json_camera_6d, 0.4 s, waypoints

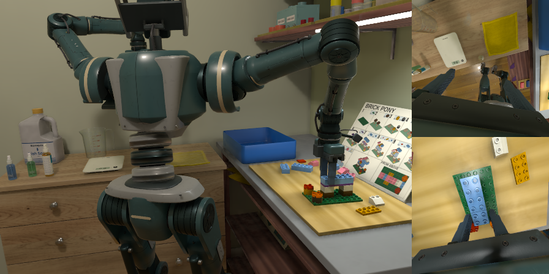R 391 133 1060, 4 97 22, 11 21 -97, 40. L -279 -253 1424, 4 97 23, 95 3 -32, 110. Base. Camera 465, -4 -97 -23
{"right": {"position": [0.391, 0.133, 1.060], "rotation": [0.993, -0.060, 0.104, 0.115, 0.215, -0.970], "gripper": 0.040}, "left": {"position": [-0.279, -0.253, 1.424], "rotation": [0.320, -0.227, 0.920, 0.946, 0.034, -0.321], "gripper": 0.110}, "base": [0.000, 0.000, 0.000]}

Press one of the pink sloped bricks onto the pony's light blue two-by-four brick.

{"right": {"position": [0.391, 0.111, 1.062], "rotation": [0.993, -0.063, 0.104, 0.115, 0.213, -0.970], "gripper": 0.040}, "left": {"position": [-0.279, -0.253, 1.424], "rotation": [0.320, -0.227, 0.920, 0.946, 0.034, -0.321], "gripper": 0.110}, "base": [0.000, 0.000, 0.000]}
